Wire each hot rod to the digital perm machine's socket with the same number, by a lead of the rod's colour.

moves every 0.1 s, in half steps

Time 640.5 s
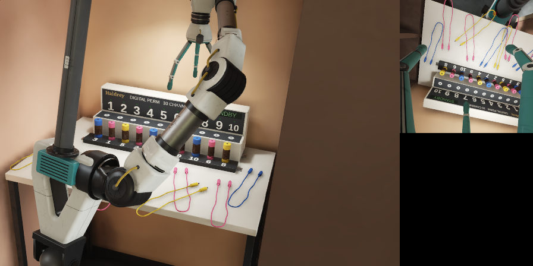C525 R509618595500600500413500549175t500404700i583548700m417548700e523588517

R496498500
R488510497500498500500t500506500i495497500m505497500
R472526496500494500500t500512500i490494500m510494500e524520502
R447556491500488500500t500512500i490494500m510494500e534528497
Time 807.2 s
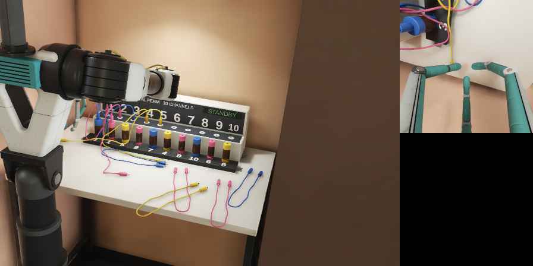C525 R388688644479597515452503412026t500480699i517510699m483510699e481616582

R434564589500442500500
R434568589500442502500
R448568570502454502500
R464566547504470502500
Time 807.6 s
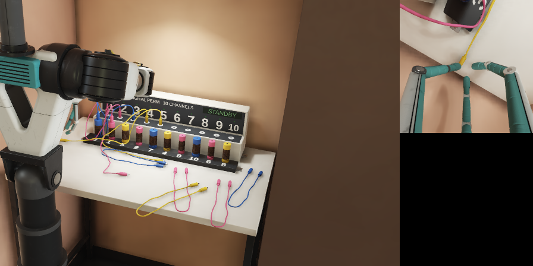C525 R378700658475597507481502402026t500480699i517510699m483510699e461616587

R482556523504486500500
R493540507
R498522502
hold
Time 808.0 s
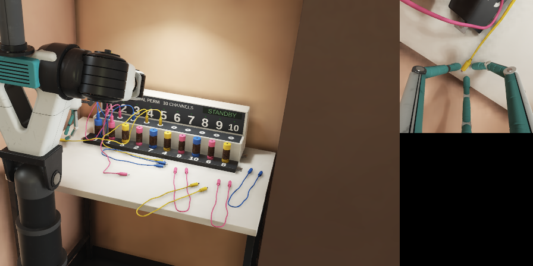C525 R377707660475597507485503401026t500480699i517510699m483510699e454619586

hold
hold
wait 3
R498498496
hold
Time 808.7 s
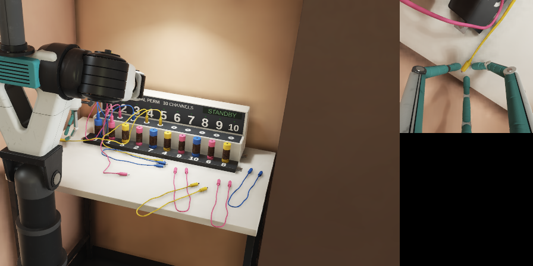C525 R377707660475597507485504401026t500480699i517510699m483510699e454620586

hold
hold
R498502498499502490500
R498508498497504484500
R496518498498506482500
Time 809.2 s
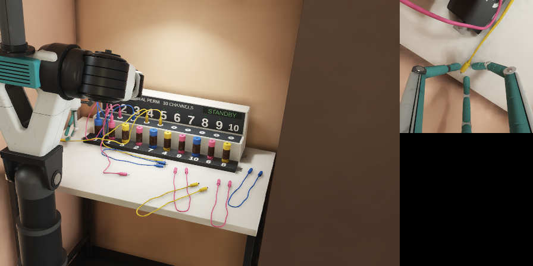C525 R377708660479597507484504401026t500480699i517510699m483510699e452619586

R496524496497504486500
R498524496
R498518496t500502500i498499500m501499500
R500510498t500504500i496498500m503497500
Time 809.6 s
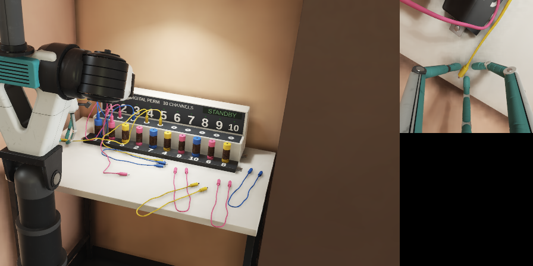C525 R377712660485599506483503402026t500481699i516510699m483510699e446620586

hold
Rt500504501i497498501m504498501
Rt500504500i498498501m504498500
Rt500505500i498498501m504498500
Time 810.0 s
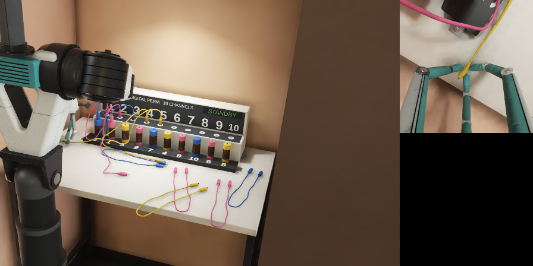C525 R377712660485599506483503402016t500486700i512507699m487508700e446620586

Rt500501500i497498501m500500499
Rt500503499i499499500m503497499
Rt500505498i497498499m506495498
hold
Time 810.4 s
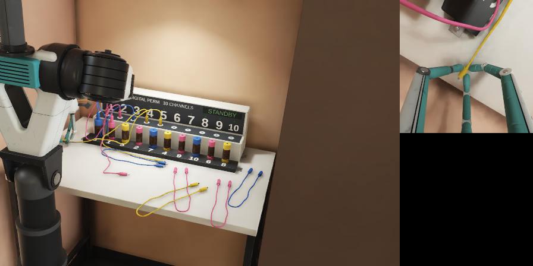C525 R377712660485599506483503402013t500486700i510507699m489507699e446620586

Rt500506498i497497499
Rm503496498
Rt500505499
hold
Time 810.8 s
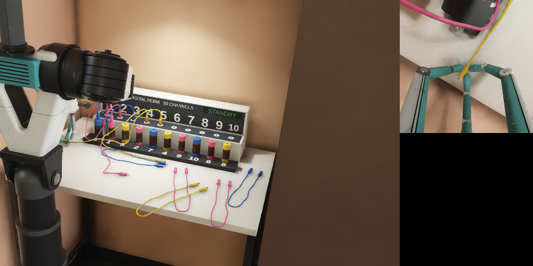C525 R377712660485599506483503402012t500487699i510506699m490507699e446620586

hold
hold
R498504498502500502500m502495499
R498508498501500506500
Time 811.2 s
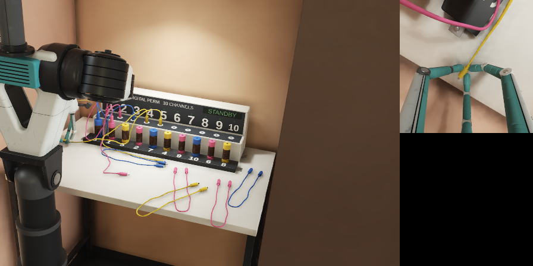C525 R377712660485599506483503402012t500486700i509506698m490507699e446620586

R498516496501500510500
R496522496503500514500
R496526496503500514500i499497500
R494528496501500512500i498498500m505496499
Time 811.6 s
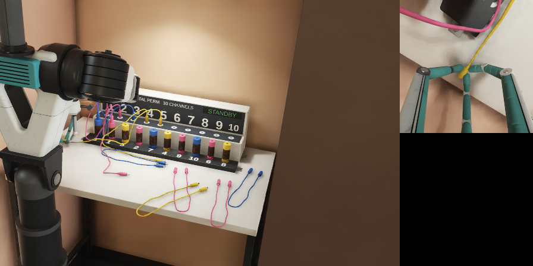C525 R378712660478597508482505402011t500487699i508506697m490507699e451622585

R494528496
R492528495
hold
hold
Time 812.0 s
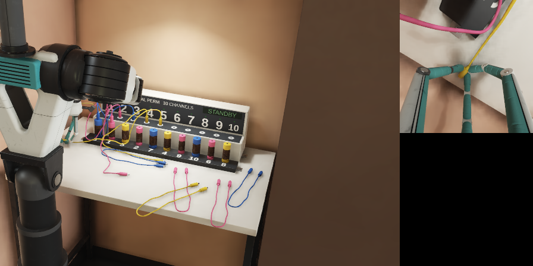C525 R378712660476597509482505402011t500487699i508507697m491508699e452623585

Rt500511497i491492498m512490495
Rt500521492i479486491m524483488
Rt500530487i469479484m534478480
hold
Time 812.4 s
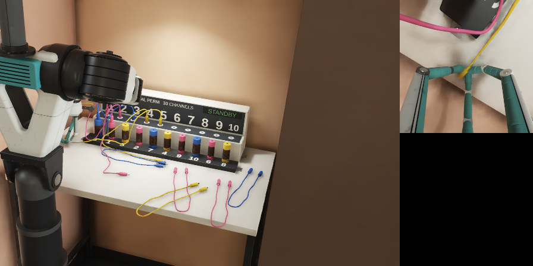C525 R378713660476597509482505402006t500489698i505507696m496508697e452623585

R491516491
R491506491i471479484
R491488491
R493468491e519482508
